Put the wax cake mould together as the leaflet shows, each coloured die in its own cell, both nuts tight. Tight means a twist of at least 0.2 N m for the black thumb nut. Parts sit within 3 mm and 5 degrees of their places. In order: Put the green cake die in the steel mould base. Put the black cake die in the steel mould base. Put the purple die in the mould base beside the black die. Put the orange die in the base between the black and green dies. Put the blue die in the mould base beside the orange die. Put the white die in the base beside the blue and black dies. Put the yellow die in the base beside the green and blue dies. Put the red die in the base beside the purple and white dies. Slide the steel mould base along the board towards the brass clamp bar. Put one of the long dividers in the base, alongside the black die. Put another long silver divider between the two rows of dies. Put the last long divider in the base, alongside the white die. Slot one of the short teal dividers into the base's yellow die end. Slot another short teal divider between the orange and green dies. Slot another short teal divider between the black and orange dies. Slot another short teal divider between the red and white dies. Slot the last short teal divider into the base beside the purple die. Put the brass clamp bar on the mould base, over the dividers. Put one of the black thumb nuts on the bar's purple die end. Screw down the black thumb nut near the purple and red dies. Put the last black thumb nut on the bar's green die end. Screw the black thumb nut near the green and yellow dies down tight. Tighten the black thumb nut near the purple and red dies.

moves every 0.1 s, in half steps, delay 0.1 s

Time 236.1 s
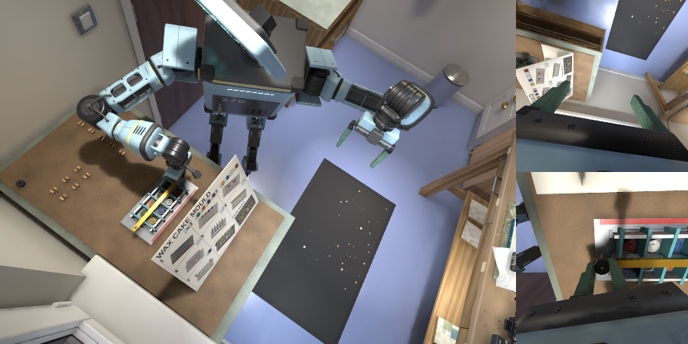C565 R468766353500600500456500410026e399718387 L606676343482594471585500448110e659680390

R500500503501608501500
R500500503501610501500e501504501
R500500503501610501500
R500500503501608501500
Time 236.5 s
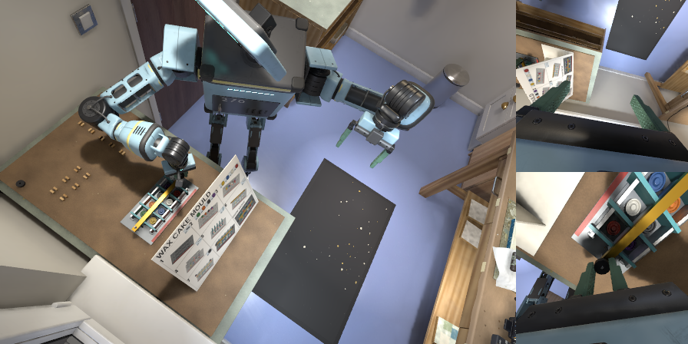C565 R468766353500600500404500471025e399720387 L606676343482594471585500448110e660680390

R500500503501608501500
R500500503501610501500
R500500503501610501500
R500500503501608501500
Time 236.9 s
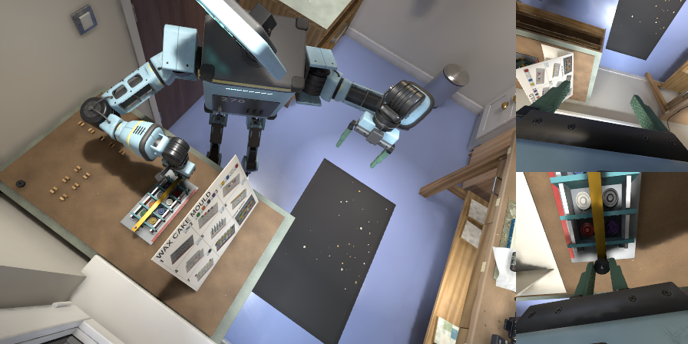C565 R468766353500600499414501551025e400723388 L606677343482594471585500448110e660680391

R500500503503608500500e504506498
R500500503503610500500
R500500503503608500500
R500500503503576500500
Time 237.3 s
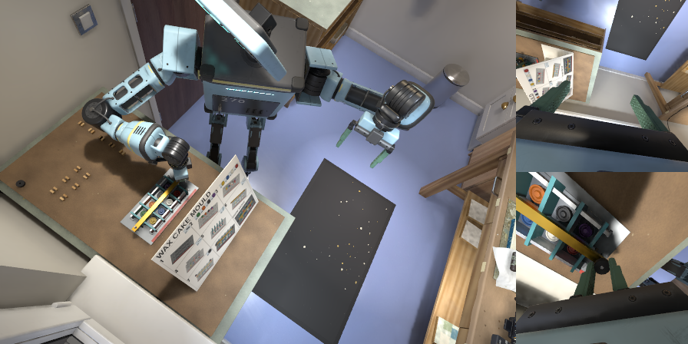C565 R468766353500600499479501598025e400725389 L606677343482594471585500448110e660680391

R500500503503532500500
hold
hold
R500500503503500500510
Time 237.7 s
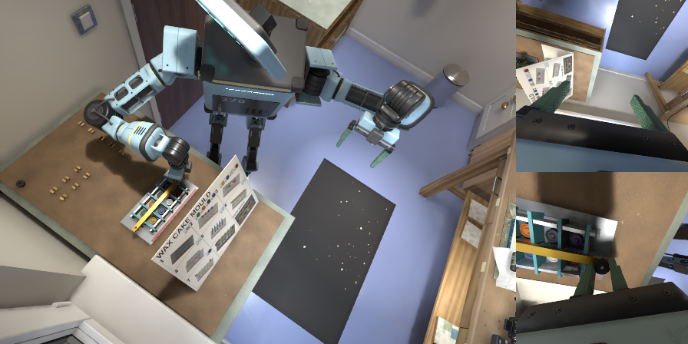C565 R468766353500600499513501599025e401726389 L606676343482594471585500448110e660680391

R500500503503500500509
hold
hold
R500498500500486500500
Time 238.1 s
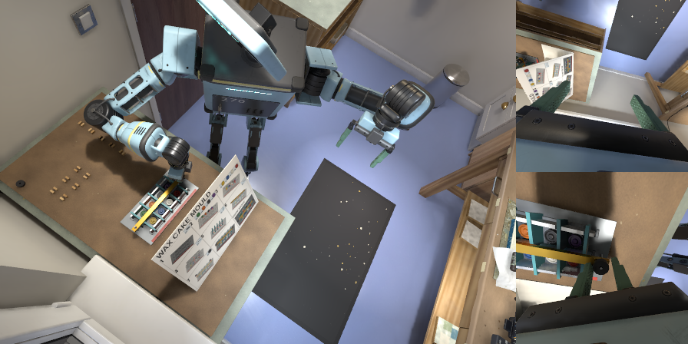C565 R468766353500600500513500599034e401726389 L606676343482594471585500448110e660680391

R500498500500444500500
R500500500500408500500
R500500500501394499500
R500500500501392499500e494482497
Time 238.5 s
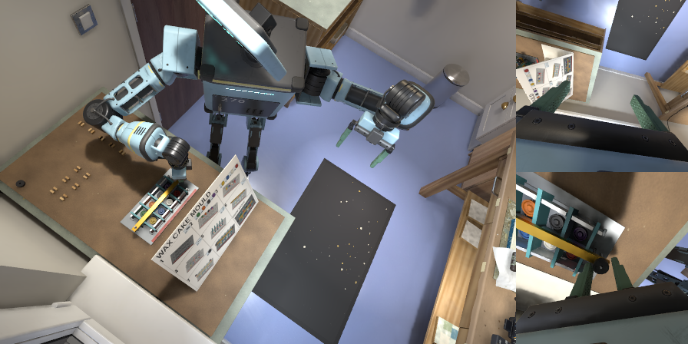C565 R468766353500600500475500597034e401725388 L606676343482594471585500448110e660680391

R500500500499392499500
R499500499499390499500
R500500500500390500500
R501500499500392500500
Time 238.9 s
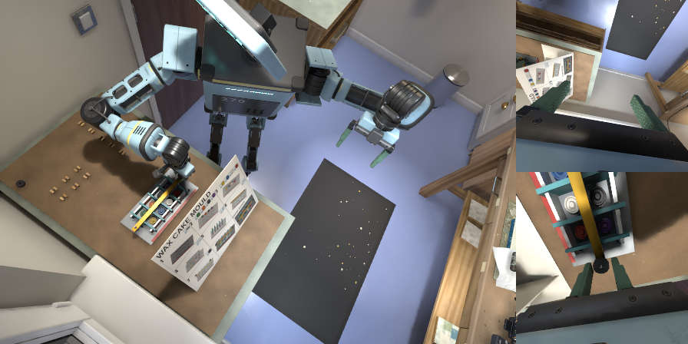C565 R468766353500600500412500548034e400722388 L606676343482594471585500448110e660680391

R500500500499392499500
R500500500500390497500
R500500500501390499500e496484496
R500500500500392500500
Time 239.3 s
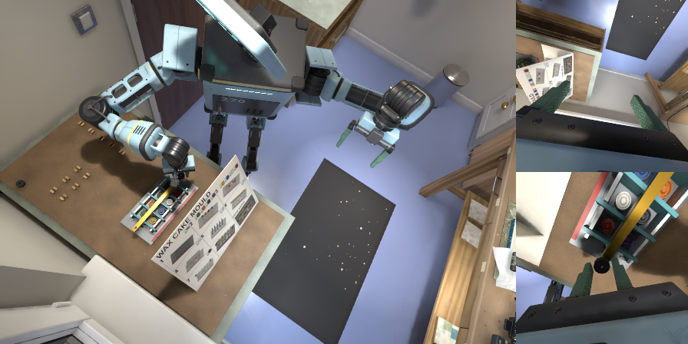C565 R468766353500600500405500468034e399721388 L606676343482594471585500448110e660680391

R500500500499392499500
R500500500499390499500
R500500500500390500500
R500500500500392500500
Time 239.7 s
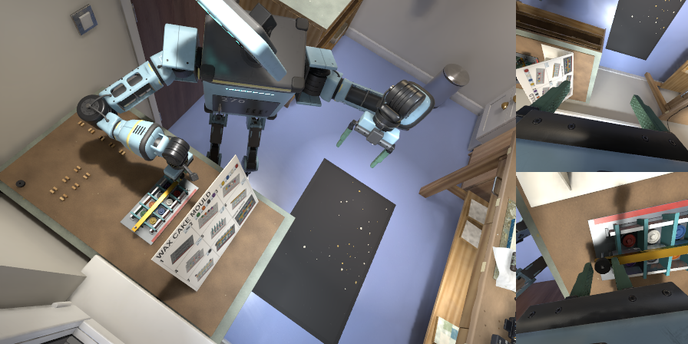C565 R468766353500600500459500409034e399718387 L606676343482594471585500448110e660680390

R500500500500392500500e497486497
R500500500501392499500
R500498500501392499500
R500500500499390499500
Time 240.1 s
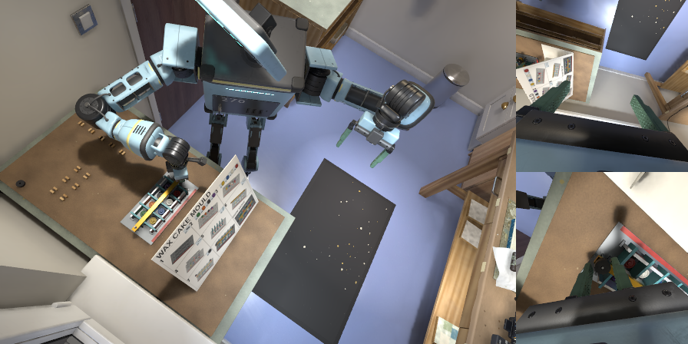C565 R468766353500600500538500408034e398716386 L606676343482594471585500448110e660680390

R500500500499390499500
R500500500500392500500
R500500500500392500500e500486497
R500500500501390499500
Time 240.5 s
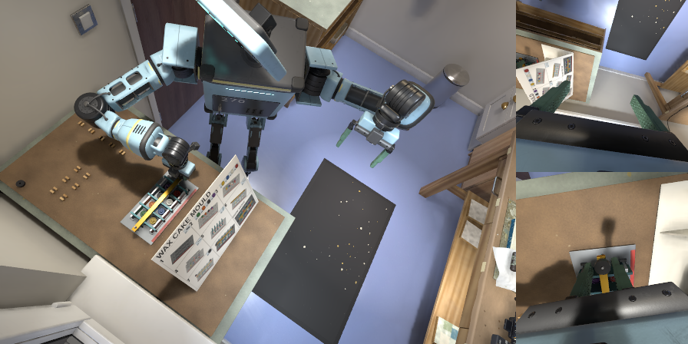C565 R468766353500600500594500465034e398715386 L606676343482594471585500448110e660680390

R500498500500390500500
R500502500500392500500
R501500499499392499500
R500500500500404497500
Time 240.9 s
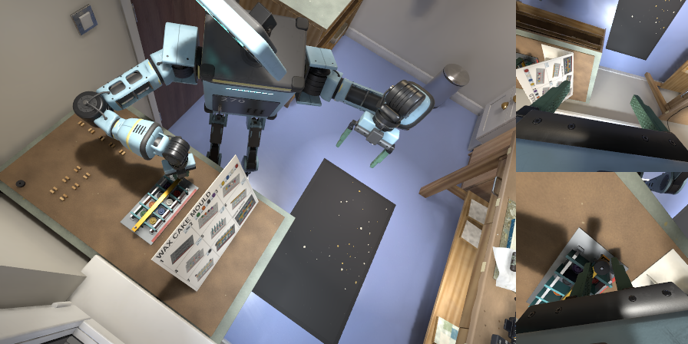C565 R468766353500600500589500545034e398713386 L606677343482594471585500448110e660680391

R500500500500444500500
hold
hold
R500500500500500500481
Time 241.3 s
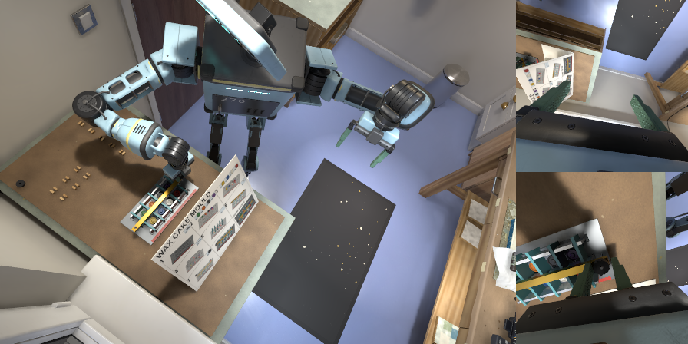C565 R468766353500600500560500580034e398712386 L606676343482594471585500448110e660680391

hold
hold
hold
R500500503500514500500
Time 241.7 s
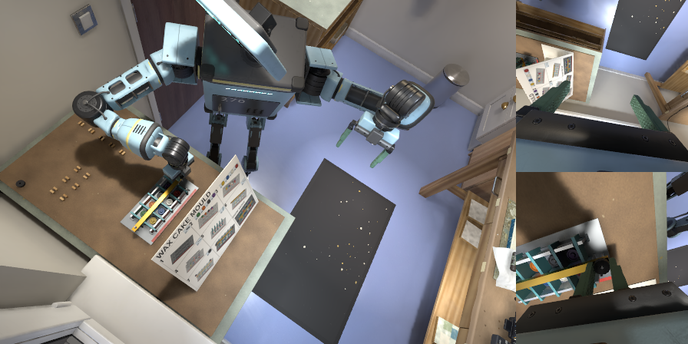C565 R468766353500600500560500580027e398712386 L606676343482594471585500448110e660680391

R500500503500556500500e499496499
R500500503501592501500
R500500503501606501500
R500500503500610500500
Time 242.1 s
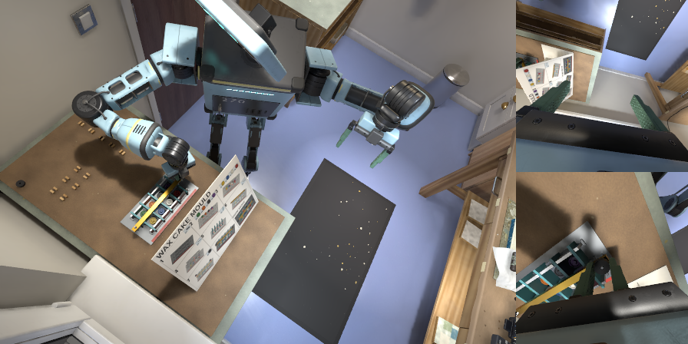C565 R468766353500600500590500543027e398713386 L606677343482594471585500448110e659680390

R500500503500610500500
R500500503501610501500
R500500503501610501500
R500500503501610501500
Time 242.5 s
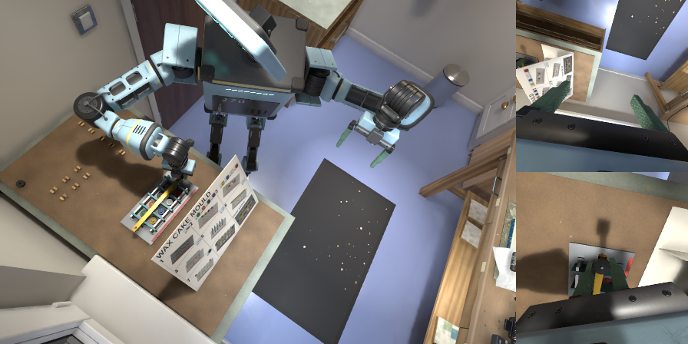C565 R468766353500600500596500473027e398714386 L606676343482594471585500448110e659680390

R500498503501610501500e501502501
R500498503501610501500
R500498503501610501500
R500498503501610501500
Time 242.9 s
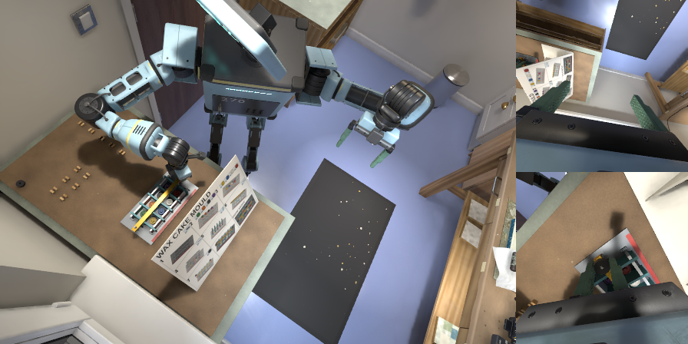C565 R468766353500600500545500411027e398716387 L606676343482594471585500448110e660680391

R500498503501610501500
R500498503501610501500
R500498503501608501500
R500498503501610501500e500504500
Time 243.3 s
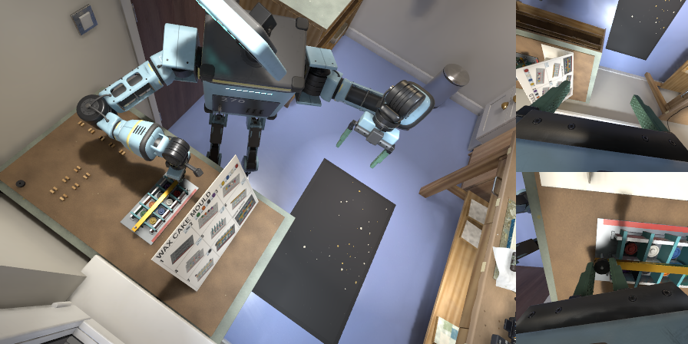C565 R468766353500600500465500406027e399718387 L606677343482594471585500448110e660680391

R500498503501610501500
R500498503501610501500
R500498503500610500500
R500498503500610500500
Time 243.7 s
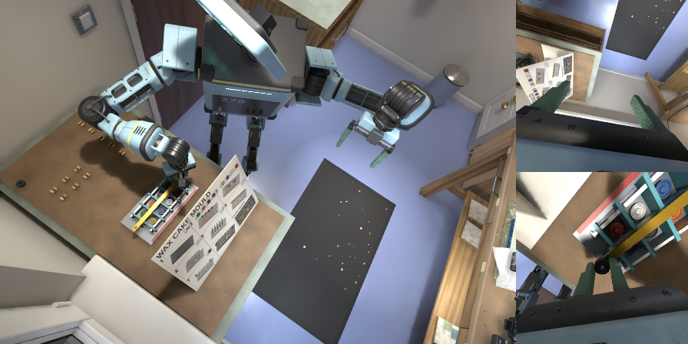C565 R468767353500600500408500461027e399720387 L606676343482594471585500448110e660680391

R500498503501610501500
R500498503501610501500e500506500
R500498503501608501500
R500498503501608501500
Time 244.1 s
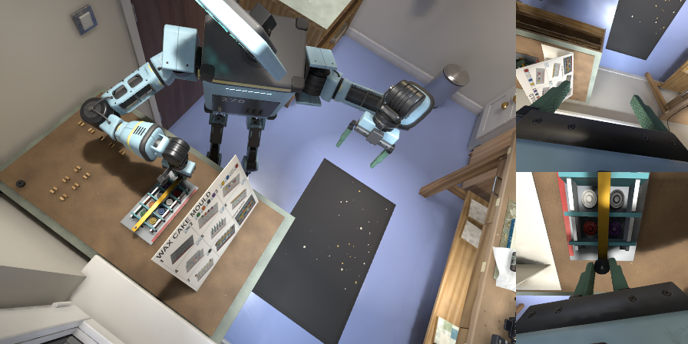C565 R468767353500600500409500542027e400722388 L606676343482594471585500448110e660680391

R500498503501610501500
R500498503501610501500
R500498503501610501500
R500498503501596501500
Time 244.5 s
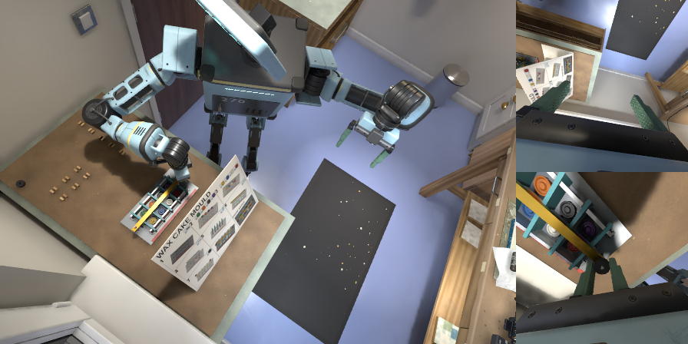C565 R468767353500600500468500595026e400725388 L606676343482594471585500448110e660680390

R500498503501554501500
R500498503500518500500
hold
hold
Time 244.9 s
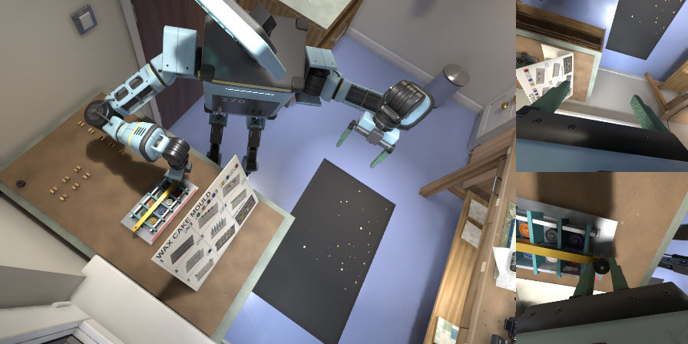C565 R468767353500600500513500599026e401727389 L606676343482594471585500448110e660680390

R500500500500500500500
hold
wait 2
R500500500500500500510
hold
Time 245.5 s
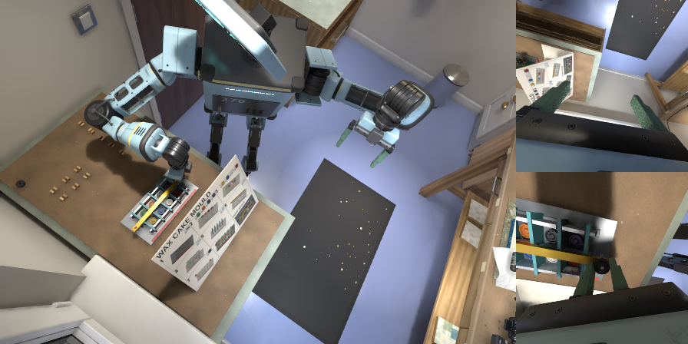C565 R468767353500600500513500599026e401727389 L606676343482594471585500448110e660680390

hold
hold
R499496501
R490476502500498500500
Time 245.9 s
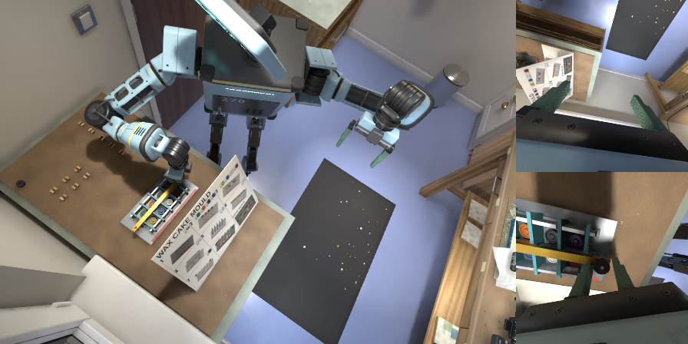C565 R468767353500600500513500599036e401727389 L606676343482594471585500448110e660680391

R476458500500496503510
R442462496499492504500
R408476492497488506500
R390486490497488506500
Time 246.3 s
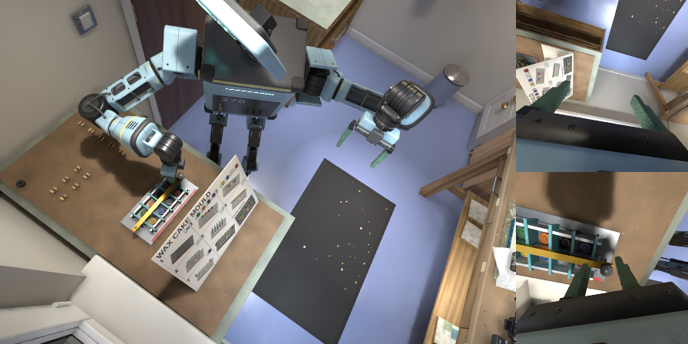C565 R459759352498600499509501600046e397722391 L606677343482594471585500448110e660680391

R388492490496488507500
R390496490496486507500
R390498490498486509500
R389498489498488509500
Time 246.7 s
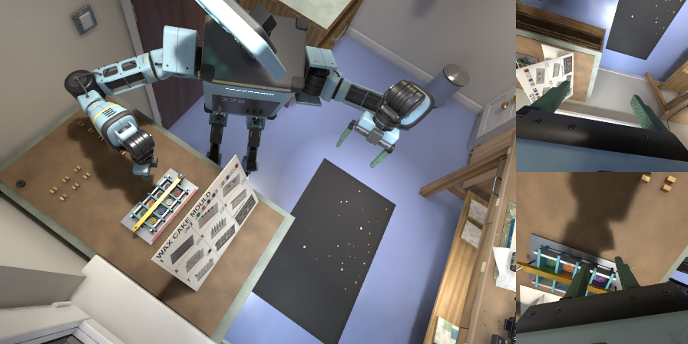C565 R435758350493600496499504600046e387713407 L606676343482594471585500448110e660680391

R389498489498488509500
R389500492498486509500
R389500492496486510500
R389498489496486510500
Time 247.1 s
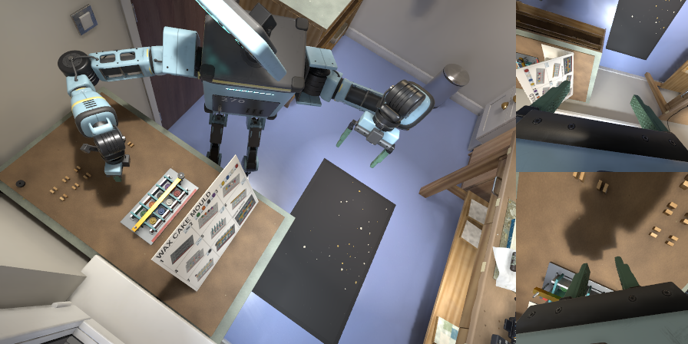C565 R410758348487599494488505599046e382705419 L606676343482594471585500448110e660680391

R389498489498486509500
R389500489498488509500
R390500490498488509500
R390498490498486509500
